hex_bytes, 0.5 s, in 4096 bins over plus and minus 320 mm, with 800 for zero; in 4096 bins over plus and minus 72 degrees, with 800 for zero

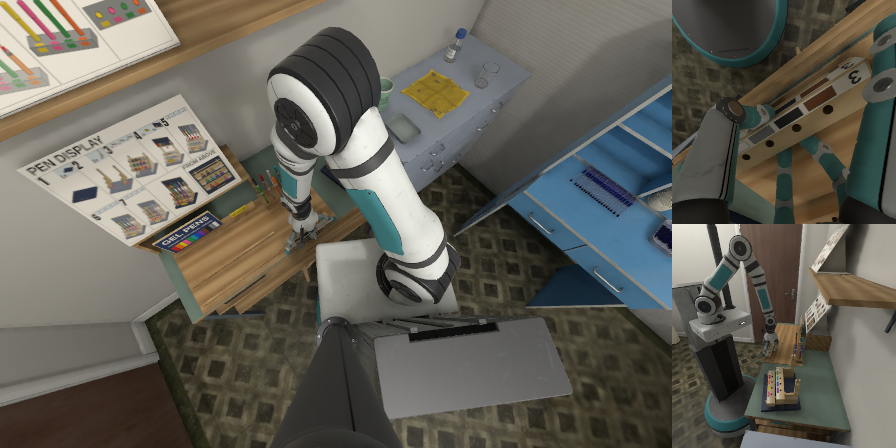R -112 821 298, 0 100 -1, -61 1 79, 39, tips 0 -30 147, 111 -36 131, 15 22 147, -15 22 147, -109 -35 133. Base. Camera 1705, 0 93 36, 100 0 0

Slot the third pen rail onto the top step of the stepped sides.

7EF804726800800800D9B8008157F67CD8118257FA7E87F780F7E87F983381382A800800800
